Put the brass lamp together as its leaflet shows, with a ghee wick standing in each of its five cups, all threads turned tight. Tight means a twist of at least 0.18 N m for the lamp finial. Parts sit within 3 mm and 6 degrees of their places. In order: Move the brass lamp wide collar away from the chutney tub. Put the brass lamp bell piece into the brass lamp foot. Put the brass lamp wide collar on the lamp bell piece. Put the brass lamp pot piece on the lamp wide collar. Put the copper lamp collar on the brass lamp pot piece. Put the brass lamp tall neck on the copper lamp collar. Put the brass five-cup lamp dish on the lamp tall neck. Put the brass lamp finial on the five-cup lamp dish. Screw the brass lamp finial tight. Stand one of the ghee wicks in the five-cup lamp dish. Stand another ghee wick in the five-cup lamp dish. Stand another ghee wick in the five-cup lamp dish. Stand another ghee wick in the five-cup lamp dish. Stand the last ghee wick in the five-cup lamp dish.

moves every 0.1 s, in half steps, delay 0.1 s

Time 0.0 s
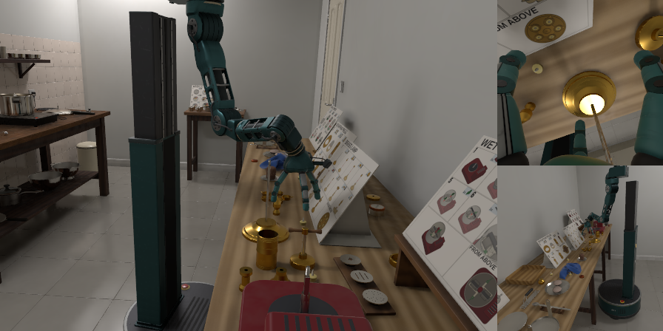C515 R546604528507599488420498440148t500416653i573542653m427542653e485551574

hold
R507490506501498497500t500506500i495497500m505497500
R518476514502494495500t500512500i490494500m510494500
R529458524502488490500t500511500i490494500m510494500
R541444536502484486500t500509500i491495500m509495500
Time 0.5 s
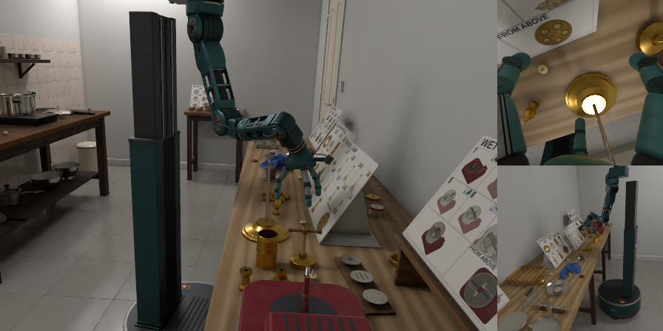C515 R550599531511599489423502437130t500426653i564537653m436537653e486551574

R547434542501482484500t500506500i491495500m509495500
R547430548501480484500t500505500i491495500m509495500
R545428552503478483500t500505500i491495500m509495500
R544428555503476483500t500507500i491495500m509495500
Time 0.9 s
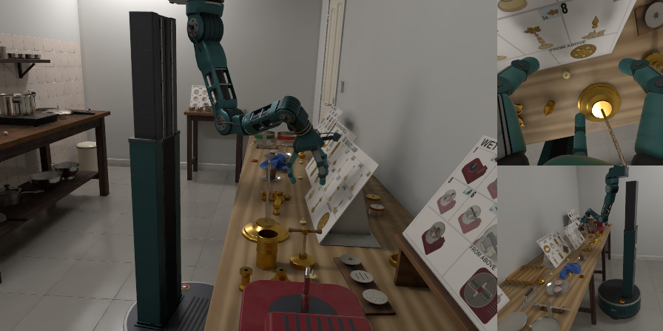C515 R561584541525597493434511426110t500434653i554531653m446531653e489551575

R540426556503476483500t500508500i491495500m509495500
R536426558504478485500t500508500i490494500m510494500
R533426560504478485500t500508500i490494500m510494500
R530426559501476484500t500508500i490494500m510494500
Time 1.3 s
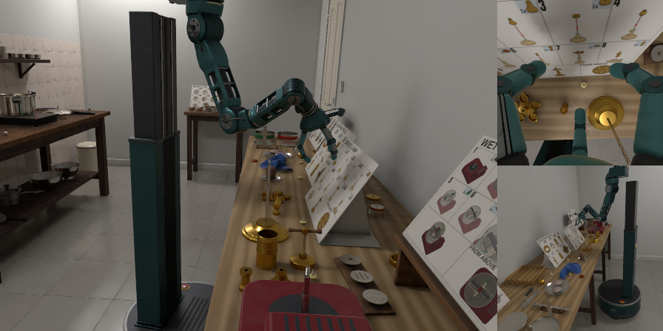C515 R569567554537593500450520416087t500443653i542525653m458525653e493549575

R525428557499478483500t500508500i496497500m504497500
R520432552499480485500t500508500i495497500m505497500
R516442543500484487500t500511500
R510458531500488491500t500504499i493496498m507496498
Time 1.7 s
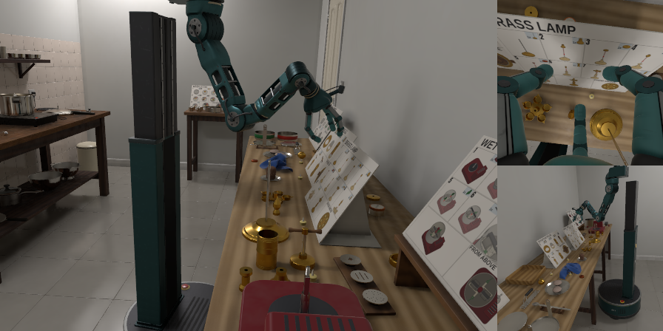C515 R574552566547588505465524409070t500454653i536521653m464521653e498547576

R504476518502492495500t500513497i482490494m518490494
R502492508t500503500i501500500m499500500
hold
hold
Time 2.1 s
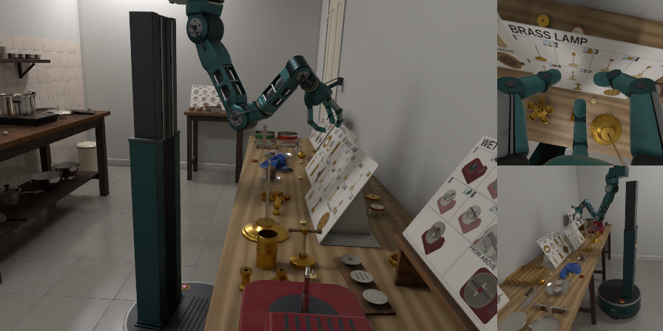C515 R575549568549587507469525408057t500461652i531518652m469518652e499546576

hold
B505500498
B517500492
B532500485
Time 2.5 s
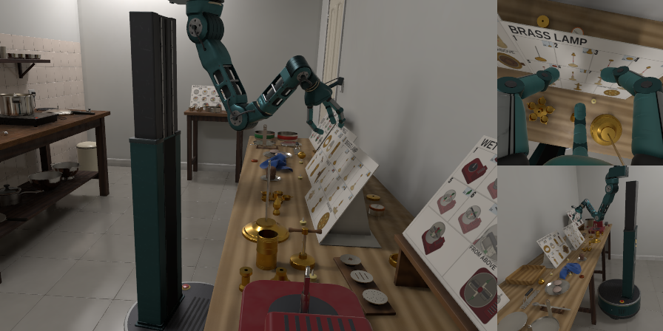C515 R576549567550587507468525409064t500460653i535520653m465520653e502546574

B545499479
R514508493 B552499476
B551499477
B544499480
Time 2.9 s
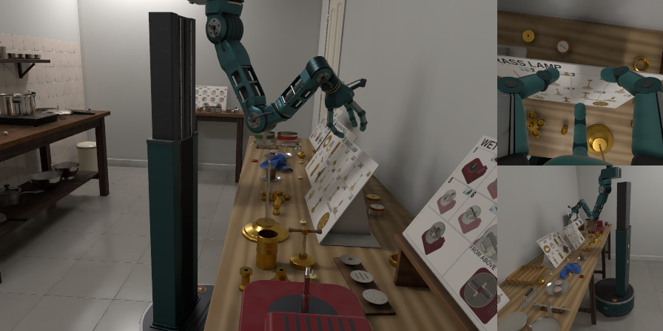C515 R596550552549587504462525411064t500460653i535520653m465520653e520546565

R490494502499500498500 B532499485
R487492506 B516500493
hold
hold
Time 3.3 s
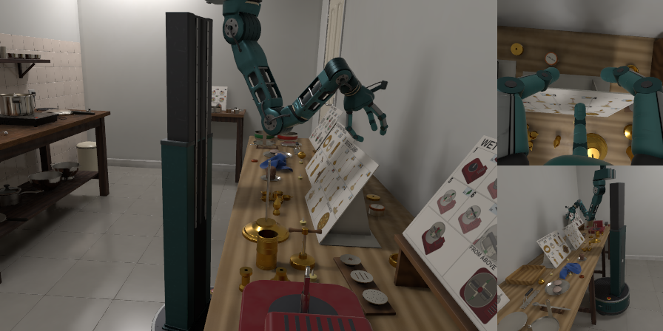C515 R603550546550587502460525412064t500460653i535520653m465520653e527546561

hold
hold
hold
hold
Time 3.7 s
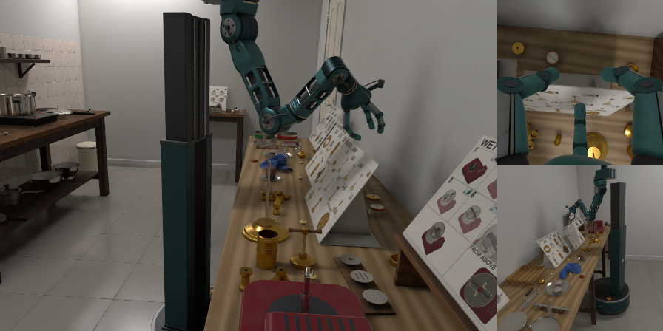C515 R602549546550587502460525412064t500460653i535520653m465520653e527546562

hold
hold
B502500502
B511500513
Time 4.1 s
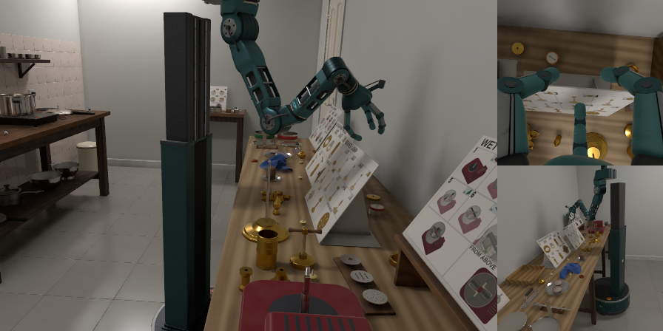C515 R602549547550586502460525412064t500460653i535520653m465520653e527546562

B524501531
R511506499 B537502548
B546502556
R512506503 B548502557
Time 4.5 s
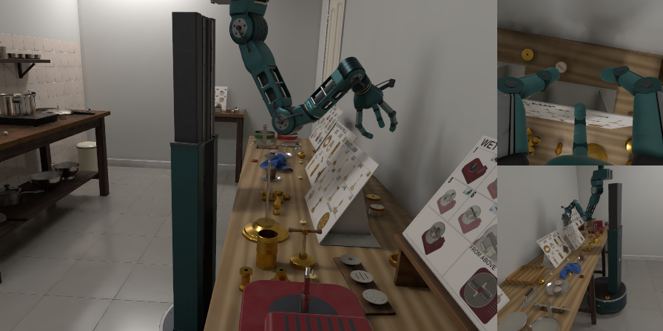C515 R621549559550586508472525407064t500460653i535520653m465520653e545546565

B543502554
B534501543
B520501525
hold
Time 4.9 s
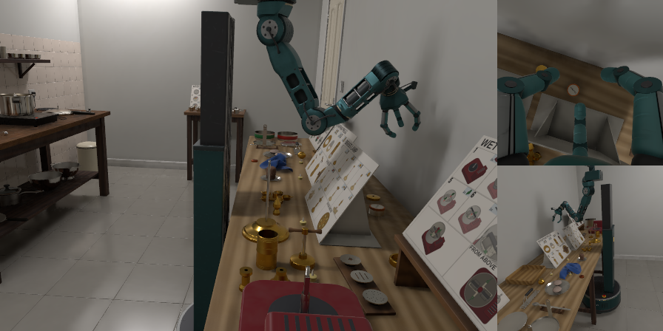C515 R641550576547587514484525405064t500460653i535520653m465520653e563546571

R488494494
hold
hold
hold
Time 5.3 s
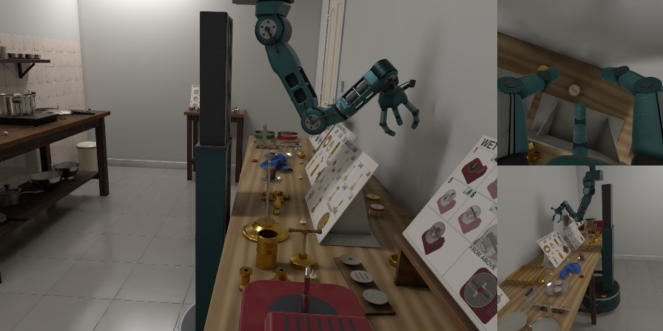C515 R639549575548586515484525405064t500460653i535520653m465520653e563546571

hold
hold
hold
hold
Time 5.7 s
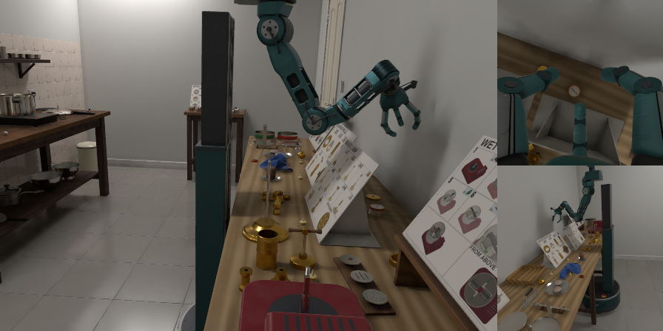C515 R640549575548587514484525405064t500460653i535520653m465520653e563546571

hold
R493516512499498507500
R485536529500494513500
R475552545500488518500
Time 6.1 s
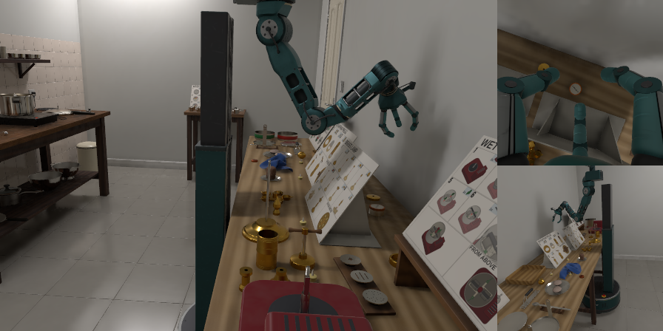C515 R638553578543589515484524404064t500460653i535520653m465520653e562547572

R469564557498482523500
R482576560498480523500
R500584560499478521500
R509590560498480519500
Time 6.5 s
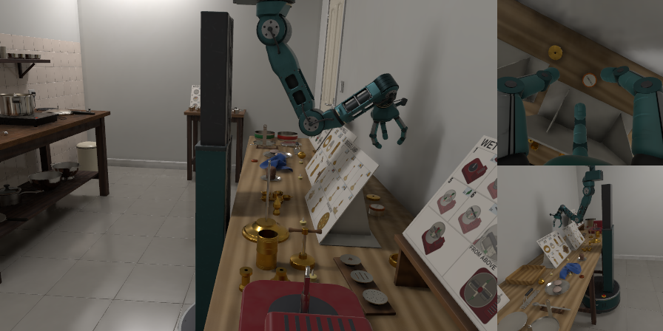C515 R633567589528594519493521403064t500460653i535520653m465520653e561549577

R511590559493482519500
R509588560492482520500
R506586564492480520500
R505586566489480519500
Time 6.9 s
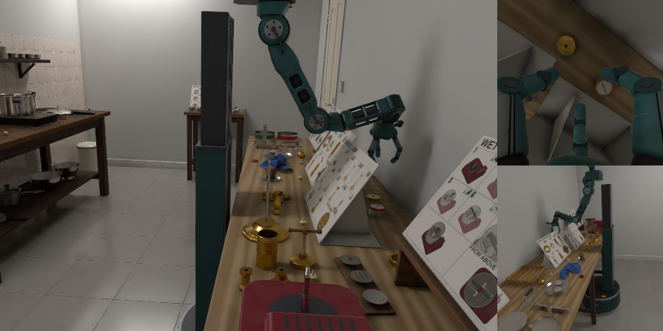C515 R635590604508598516507516401064t500460653i535520653m465520653e567546584

R508584567487480515500
R510582562485482510500
R514576553484484503500
R515558537486486498500
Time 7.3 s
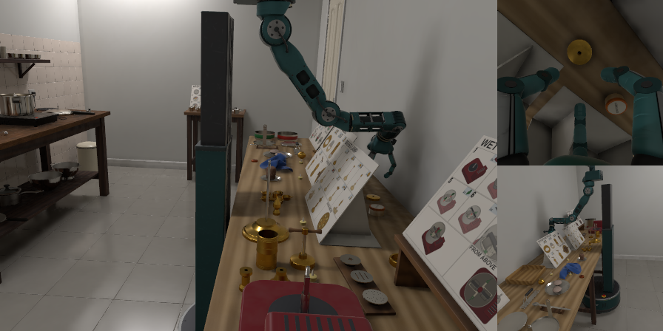C515 R636606616498600507518507402064t500460653i535520653m465520653e574542591

R515538522490490494500
R509518509496496495500
R503506501
hold
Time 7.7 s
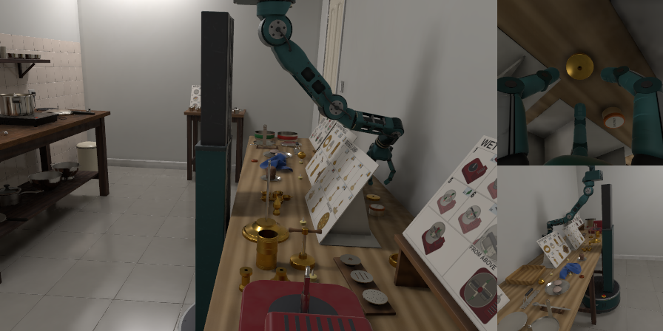C515 R639613620500600500524500403064t500460653i535520653m465520653e581536596

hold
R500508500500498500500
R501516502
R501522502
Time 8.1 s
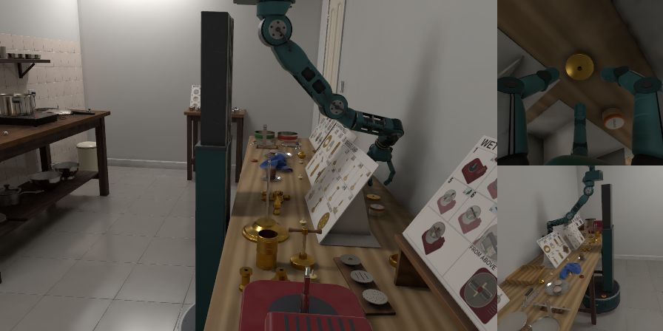C515 R639615620500600500525500403064t500460653i535520653m465520653e582535596

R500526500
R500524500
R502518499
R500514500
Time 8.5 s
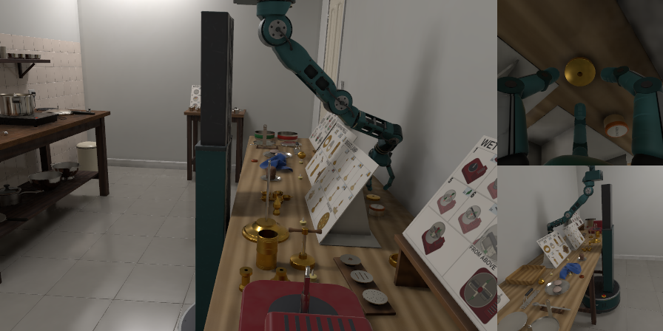C515 R639620620500600500525500403064t500460653i535520653m465520653e586530596

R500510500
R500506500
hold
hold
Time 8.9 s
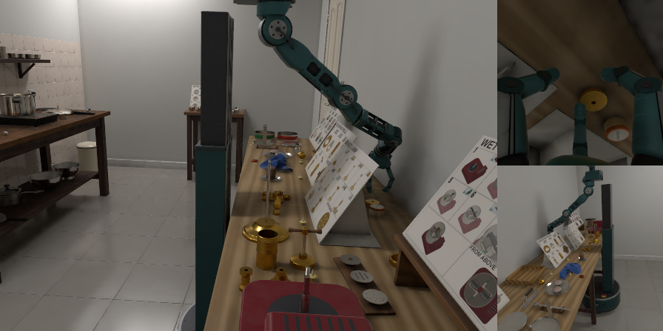C515 R639621620500600500525500403064t500460653i535520653m465520653e589527597

hold
hold
R498500486500494500500
R494500469502486499500
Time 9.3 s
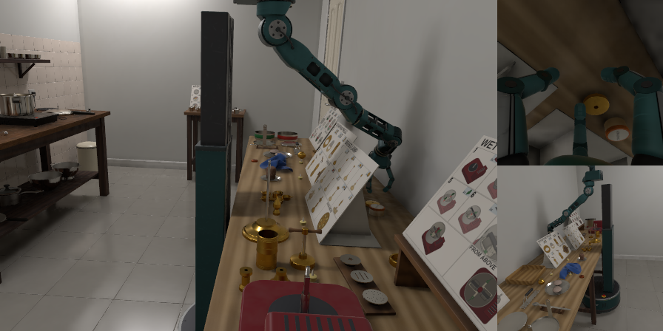C515 R639621619500600500527500404064t500460653i535520653m465520653e589527596

R488498457502482499500
R483496450499480498500
R480494448498480501500
R478492449498482501500
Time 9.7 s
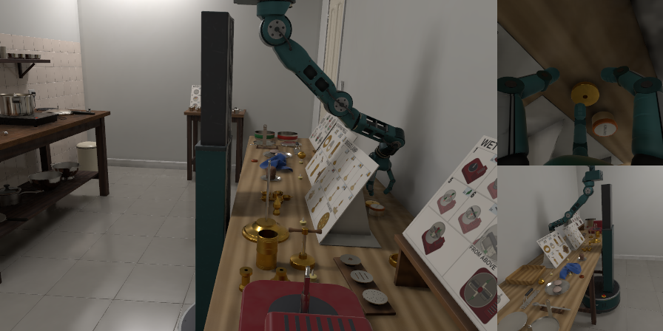C515 R636621609500600500540500408064t500460653i535520653m465520653e583534591

R479494457498484501500
R482496467498488501500
R491496480
R497498495501498502500
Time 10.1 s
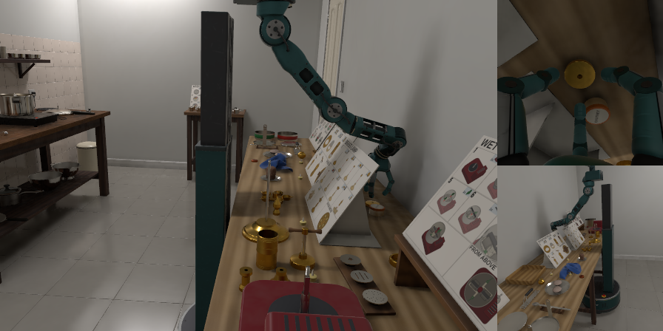C515 R632619601501600500548500412064t500460653i535520653m465520653e579538587

hold
R501500502
R500502500
R500508500
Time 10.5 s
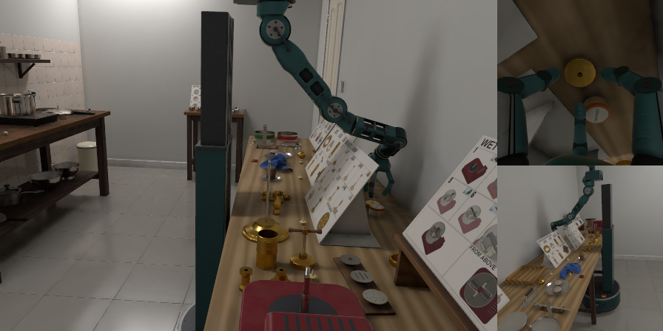C515 R632620602500600500549500413064t500460653i535520653m465520653e579537587

R500512500497500499500
R500518500
R500522500
R502518499
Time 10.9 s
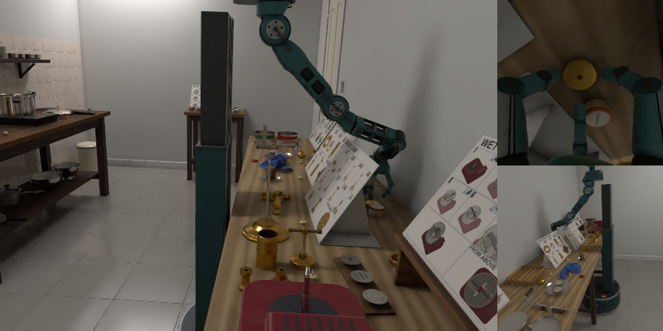C515 R632623602500600499549499413064t500460653i535520653m465520653e582535588

R502514499
R500512500
R500508500
hold
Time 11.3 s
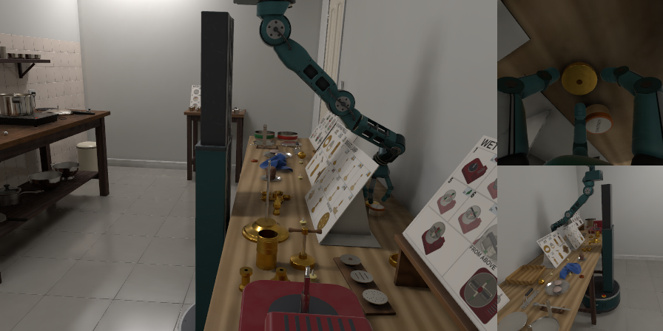C515 R632626601500600499549499413064t500460653i535520653m465520653e586532588

R500502500
hold
hold
hold
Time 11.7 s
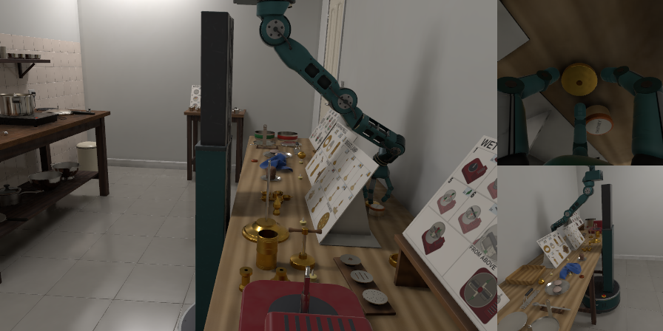C515 R632626601500600499549499413064t500460653i535520653m465520653e588529588

R500504500e502502499
R498514501e502512499
R500522500e500522500
R500522500e500524500
Re500512500
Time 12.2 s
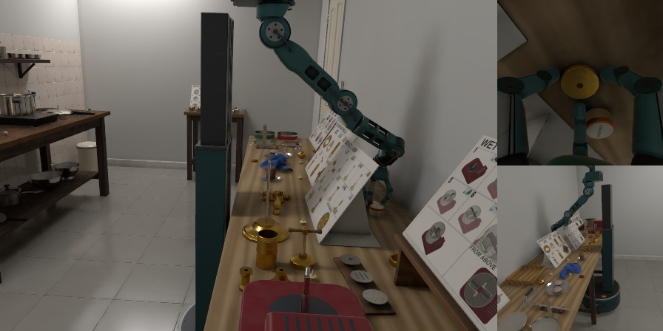C515 R632630601500600499549499413064t500460653i535520653m465520653e588533588

hold
hold
hold
hold
